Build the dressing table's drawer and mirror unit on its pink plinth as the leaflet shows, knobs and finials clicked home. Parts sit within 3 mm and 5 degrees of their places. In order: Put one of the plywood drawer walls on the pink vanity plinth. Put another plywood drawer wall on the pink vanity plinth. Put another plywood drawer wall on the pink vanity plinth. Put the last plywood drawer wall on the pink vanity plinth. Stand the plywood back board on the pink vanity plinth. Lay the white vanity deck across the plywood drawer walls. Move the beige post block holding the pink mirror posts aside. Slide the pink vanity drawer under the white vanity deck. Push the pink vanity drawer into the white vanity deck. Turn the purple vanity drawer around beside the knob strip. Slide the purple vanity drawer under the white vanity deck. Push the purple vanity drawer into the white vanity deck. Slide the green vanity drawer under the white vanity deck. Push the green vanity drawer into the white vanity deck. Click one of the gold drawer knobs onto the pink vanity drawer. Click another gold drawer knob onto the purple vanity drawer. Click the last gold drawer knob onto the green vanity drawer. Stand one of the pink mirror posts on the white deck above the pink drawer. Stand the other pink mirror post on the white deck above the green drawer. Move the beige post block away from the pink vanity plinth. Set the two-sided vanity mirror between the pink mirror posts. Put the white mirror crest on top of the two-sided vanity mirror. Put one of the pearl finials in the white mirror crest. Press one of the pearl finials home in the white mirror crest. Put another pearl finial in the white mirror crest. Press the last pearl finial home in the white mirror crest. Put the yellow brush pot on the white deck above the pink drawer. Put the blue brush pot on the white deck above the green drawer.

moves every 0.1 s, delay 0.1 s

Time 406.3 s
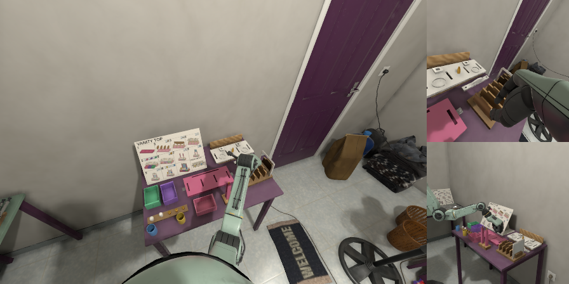C544 R549696398488598516575499566006t519538648i521573650m508553590r486548580e510659285 E477543

R504514511501512502500
R505514511501512501500
R505513510501512501500
R504513510501512501500
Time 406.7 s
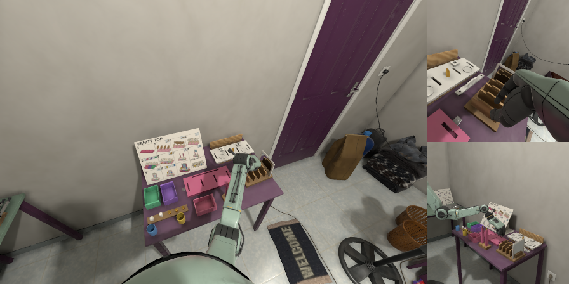C544 R551703403488597520586500550006t519538648i521573650m508553590r486548580e510656290 E477543

R504513511501512501500
R504514510500511502500
R504512509500510502500
R503508507501507501500
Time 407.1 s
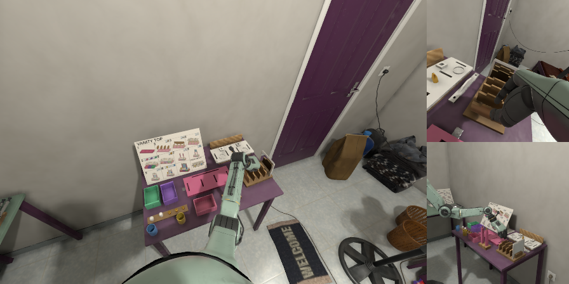C544 R553709408489597523594503534006t519538648i521573650m508553590r486548580e511651297 E477543

R501504503500504500500
hold
hold
hold
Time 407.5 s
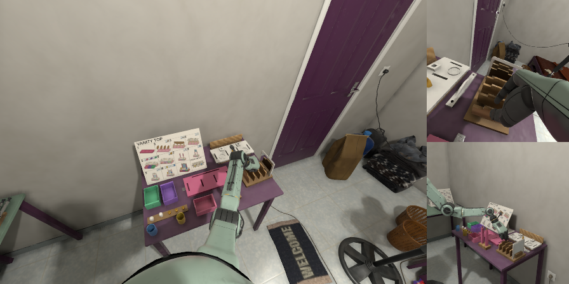C544 R554711410490597524596504527006t519538648i521573650m508553590r486548580e511649301 E477543

R500506498501499500500
R500512497
R500516497
R500514499t500501500i500499500
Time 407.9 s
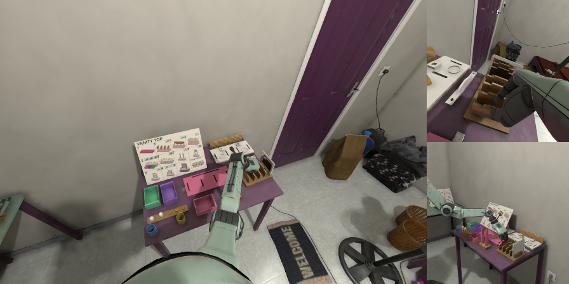C544 R554714409490596524596503528006t519538648i521573650m508553590r486548580e511650300 E477543

R500509500t500505500i500496500
R500504500i500495500
Rt500504500i501495500
R499500500t500504500i501495500
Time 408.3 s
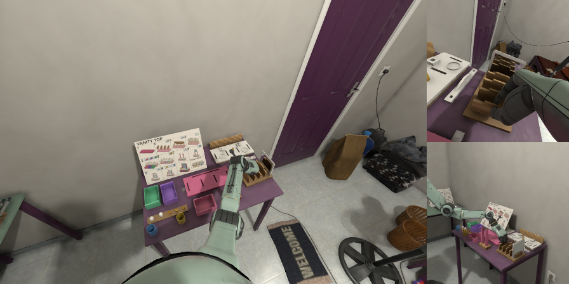C544 R554718409490596524596503528000t520542648i521570650m508553590r486548580e511649300 E477543

Rt500504500i501495500
Rt500502499i500497499m500500499r500500499
Rt501506498i501494497m500500497r500501497
Rt501510497i501491496m500499496r500500496
